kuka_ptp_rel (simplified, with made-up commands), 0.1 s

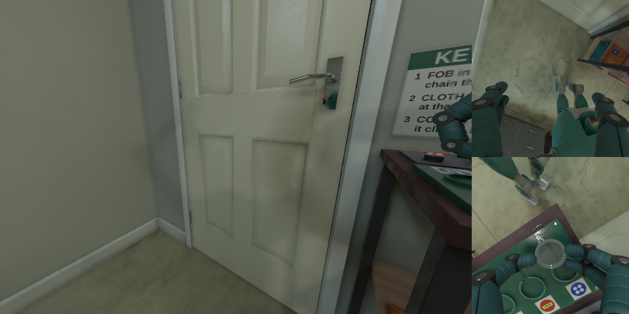R joints 129 92 -101 127 111 -75 20, 391 -248 45, -7 10 -99, 81 59 1, 37, tips 0 -28 130, 12 27 131, -12 26 130. L joints 158 86 -94 112 -50 104 -29, 373 231 271, 0 0 -100, 0 -100 0, 126, tips 0 75 145, 12 -74 147, -12 -74 147. Torso joints 400. Base. Head 10 15. Camera 190 16 99, 95 16 -25, 17 -99 0

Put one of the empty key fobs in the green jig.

R: PTP_REL {A1 -0.98, A2 -0.54, A3 -0.17, A4 -1.83, A5 -0.33, A6 0.38, A7 -1.51}
R: GRIP(21.7)
